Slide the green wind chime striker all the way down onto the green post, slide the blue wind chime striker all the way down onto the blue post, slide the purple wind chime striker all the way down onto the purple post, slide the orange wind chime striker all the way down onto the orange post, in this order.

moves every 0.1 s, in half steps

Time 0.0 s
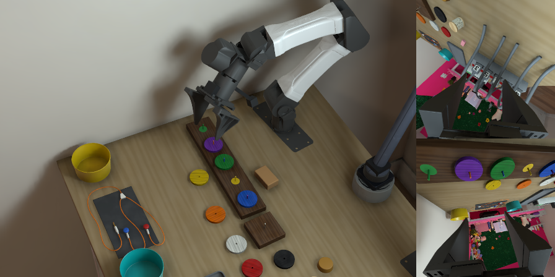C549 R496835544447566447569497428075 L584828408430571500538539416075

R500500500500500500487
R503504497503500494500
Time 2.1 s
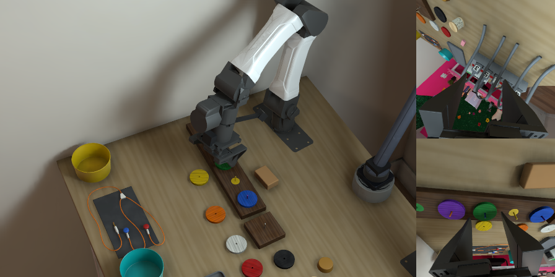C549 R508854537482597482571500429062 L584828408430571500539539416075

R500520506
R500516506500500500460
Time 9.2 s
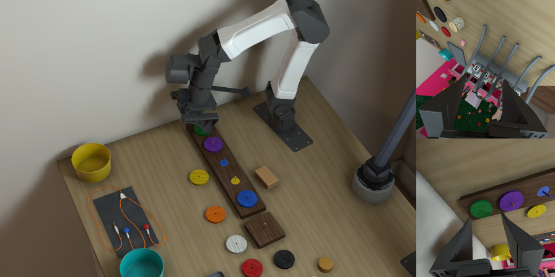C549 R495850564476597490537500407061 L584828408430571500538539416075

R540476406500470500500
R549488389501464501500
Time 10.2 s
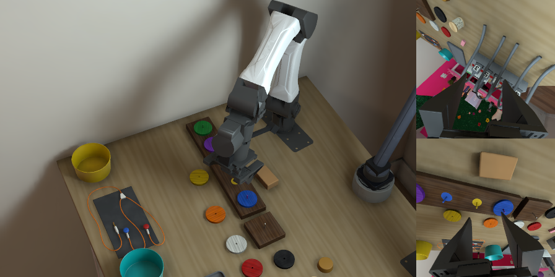C549 R518848515486597479582500442061 L584828408430571500538539416075

R530514441501478501500
R519518468
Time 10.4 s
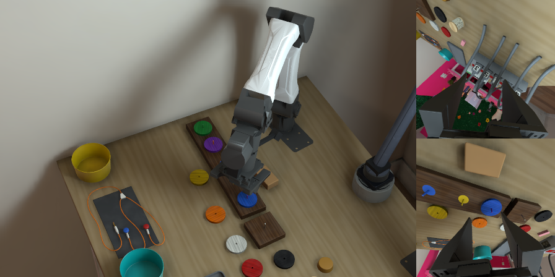C549 R521849509487597479586500449061 L584828408430571500538539416075

R509520486500494500500
R503516494
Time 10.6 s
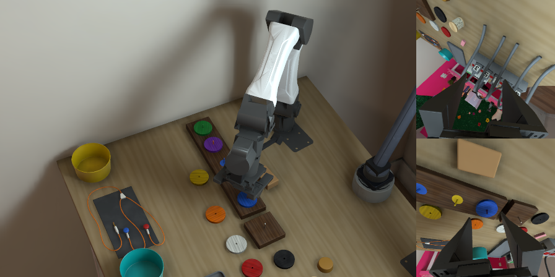C549 R522850508488597479587500451061 L584828408430571500538539416075

R500512497
hold
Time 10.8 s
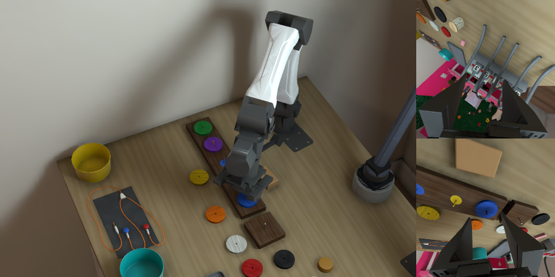C549 R522851507487597478587500451061 L584828408430571500538539416075

R501506501503498500500
R503504500
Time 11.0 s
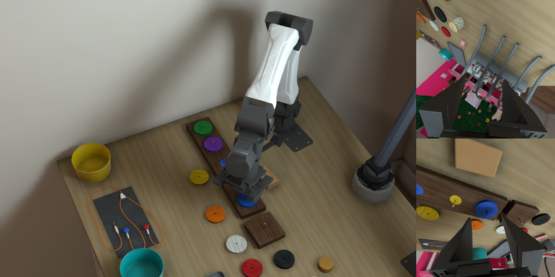C549 R522851507487597478587500451061 L584828408430571500538539416075

hold
hold
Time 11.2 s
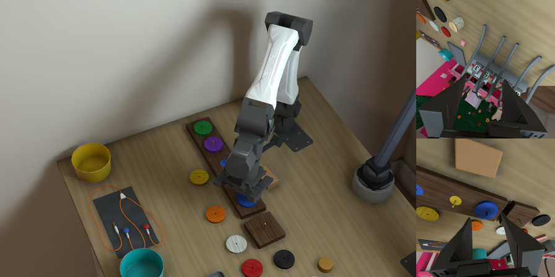C549 R522852507488597479587500451061 L584828408430571500538539416075

R501508499499500499500
R503516497
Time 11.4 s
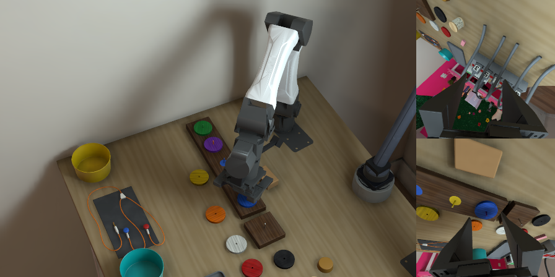C549 R522852507488597478587500451061 L584828408430571500538539416075

R504524496499500499500
R501526499499500499494
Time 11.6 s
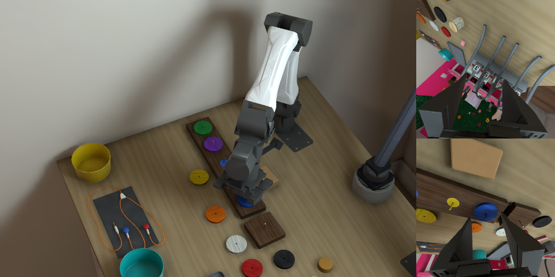C549 R522854507488597478587499451060 L584828408430571500538539416075

R501522499
R501516499500500500460
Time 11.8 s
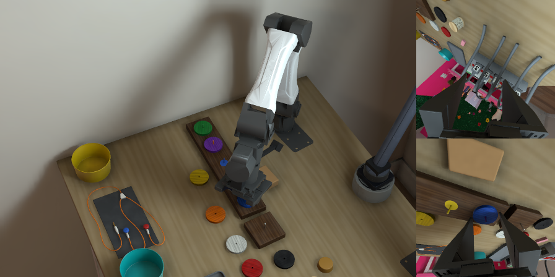C549 R522856507488597477587499451048 L584828408430571500538539416075

R501508499500500500460
R499506499500500500490
R499502499500500500490
R497496497500500500490
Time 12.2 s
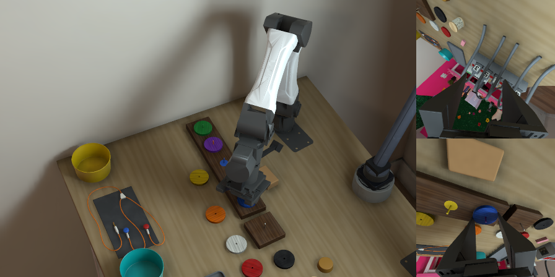C549 R522856507488597477587499451048 L584828408430571500538539416075

R499490496
R499480496
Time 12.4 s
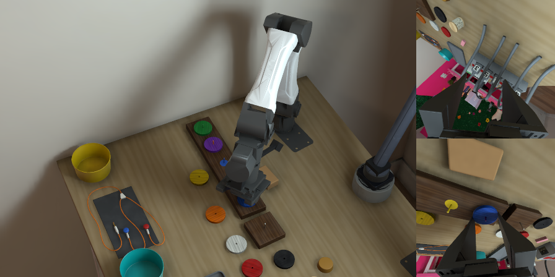C549 R522855506488597478587499451048 L584828408430571500538539416075

R497470497
R500462500
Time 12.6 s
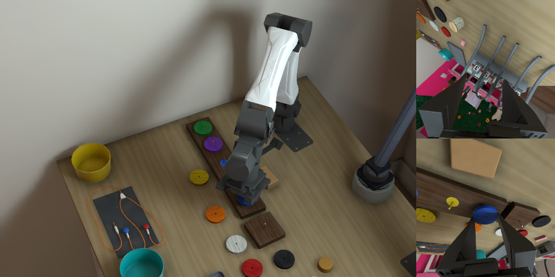C549 R522852507488597478587499451048 L584828408430571500538539416075

R493464518499504501500
R485472539500510500500
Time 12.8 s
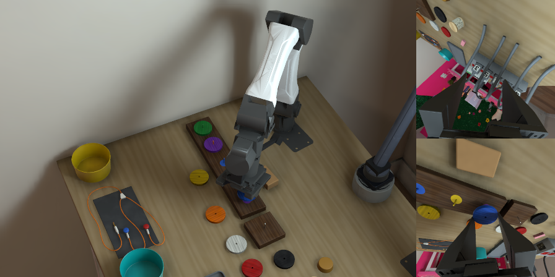C549 R521849508488597478587500450048 L584828408430571500538539416075

R470482570500518500500
R457490597500524500500
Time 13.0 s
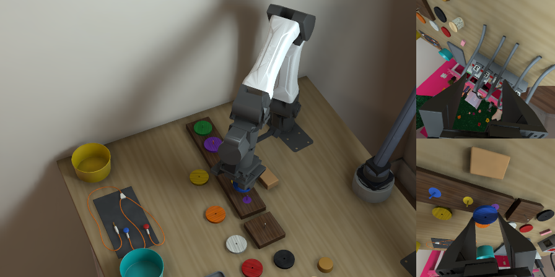C549 R518848515486597479583500444048 L584828408430571500539539416075

R454496611501528499500
R457500608501528499500
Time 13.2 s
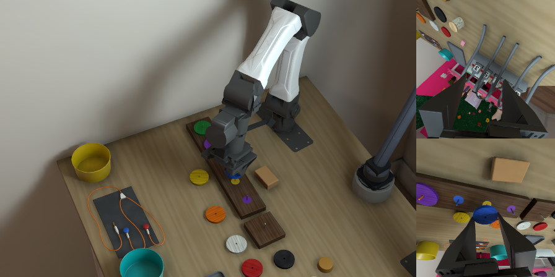C549 R513847526484597481577500437048 L584828408430571500538539416075

R464506587500522500500
R473510564500516500500
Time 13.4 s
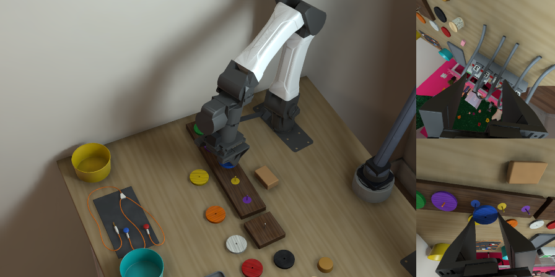C549 R510848533483597482573500431048 L584828408430571500538539416075

R482508539
R491506520500504500500
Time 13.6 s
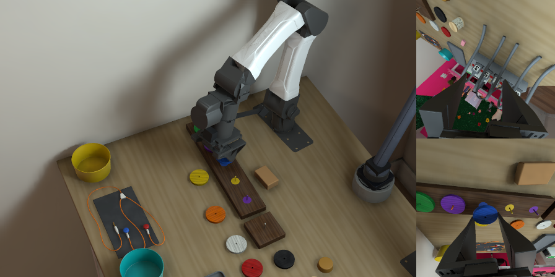C549 R508849537483597483571500430048 L584828408430571500538539416075

R496506507
R499506501
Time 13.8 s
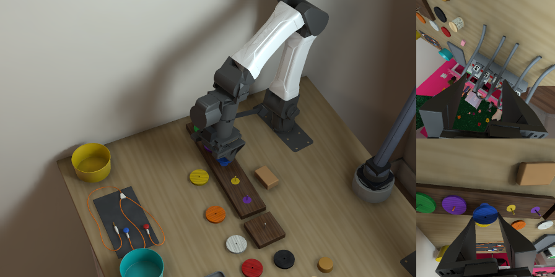C549 R508849537482597483571500429048 L584828408430571500539539416075

R499506501
hold
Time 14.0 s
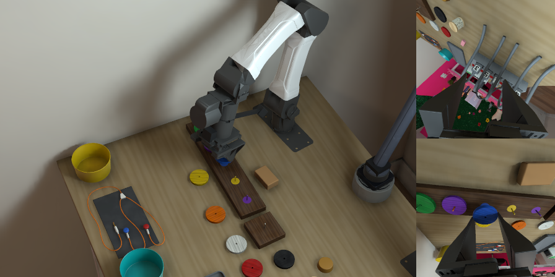C549 R508850537482597483571500429048 L584828408430571500539539416075

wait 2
R500502500
R500504500
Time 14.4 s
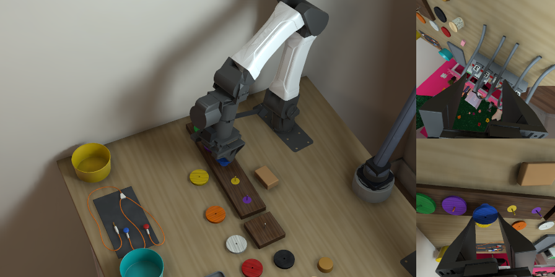C549 R508850537482597483571500429048 L584828408430571500538539416075

R499506499
hold
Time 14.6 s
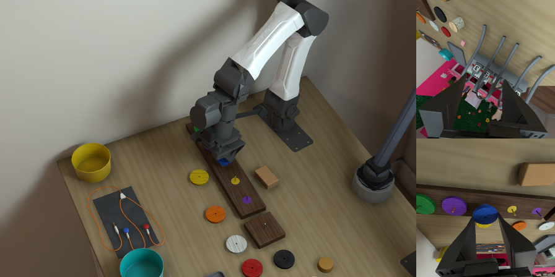C549 R508850537482597483571500429048 L584828408430571500538539416075

R500506497
R503508497
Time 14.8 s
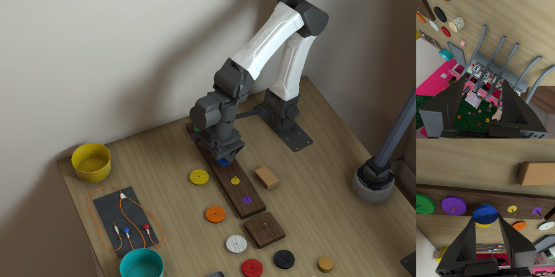C549 R508850537482597482571500429048 L584828408430571500538539416075

R500510500
R497510503
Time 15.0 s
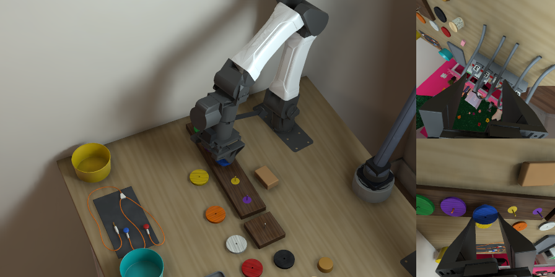C549 R508851537482597482571500429048 L584828408430571500538539416075

R499510499
R504508496500498500500
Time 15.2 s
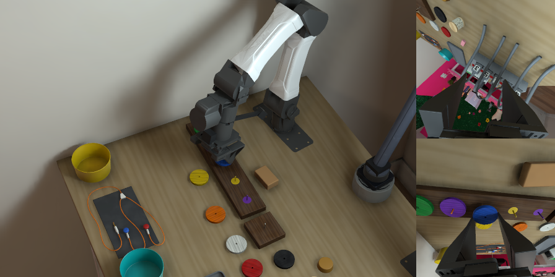C549 R508852537482597482571500429048 L584828408430571500539539416075

hold
hold
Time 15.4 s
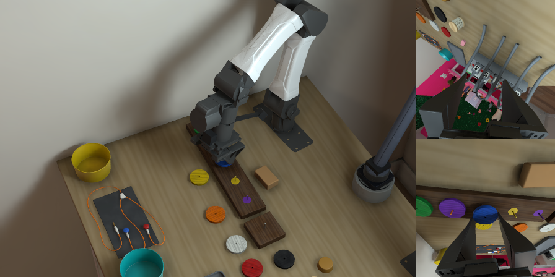C549 R508852537482597482571500430048 L584828408430571500538539416075

hold
R503510497
R503516497
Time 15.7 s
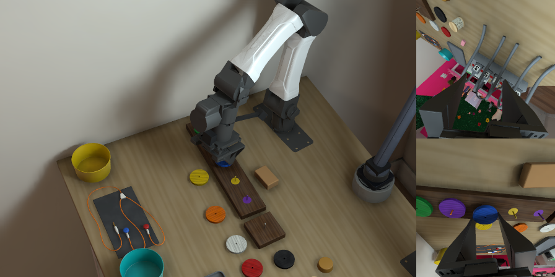C549 R508853537482597482571501430048 L584828408430571500538539416075

R503520497
R501520499
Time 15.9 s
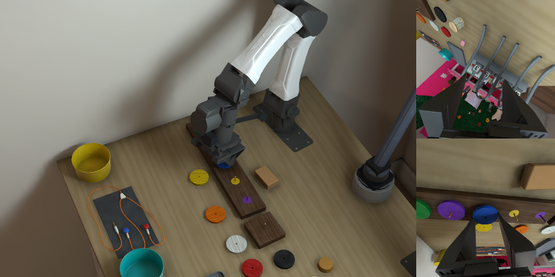C549 R508854537482597483571501430048 L584828408430571500538539416075

R503516500
R504512499
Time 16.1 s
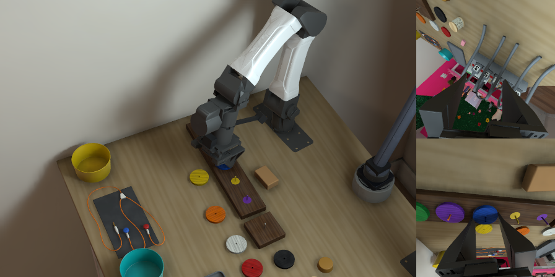C549 R508856537482597482571501430048 L584828408430571500538539416075

hold
hold
R503506500499498499514
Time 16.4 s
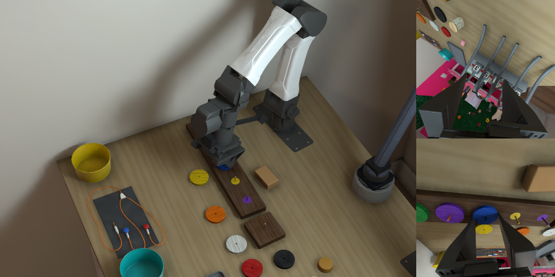C549 R508856537482597482571501430048 L584828408430571500538539416075

R501504499
R502500496
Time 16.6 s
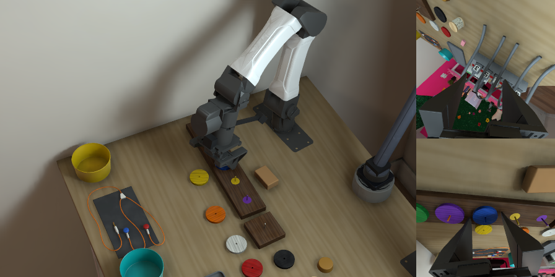C549 R508856537482597482572500430062 L584828408430571500538539416075

R500492494
R499482496
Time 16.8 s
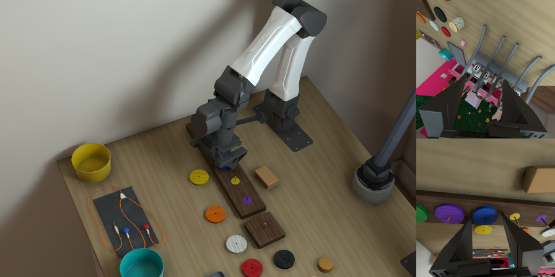C549 R508856537482597482572500430062 L584828408430571500538539416075

R497470500499504501500
R487464524499526501500
